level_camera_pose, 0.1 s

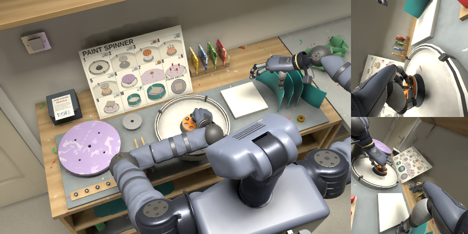R 320 1020 885, -23 97 8, -92 -25 31, 96, tips 15 -12 123, 24 105 124, 6 106 125, -10 40 66, -21 39 60. L 48 1144 768, -45 86 25, -27 14 -95, 9, tips 18 -30 106, 19 -63 108, 6 -45 63, -10 -43 56, -22 -42 51. Base. Camera 1199, -2 82 58, 100 3 0
R580755471477597508408475531096t500500500i500500500m500500500r500500500l500500500 L512786442455586525473514405009t500500500i500500500m500500500r500500500l500500500 B500500500

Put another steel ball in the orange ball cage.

L512786442455586525473514405021t499509500i499493500m500500506r500503505l500502504
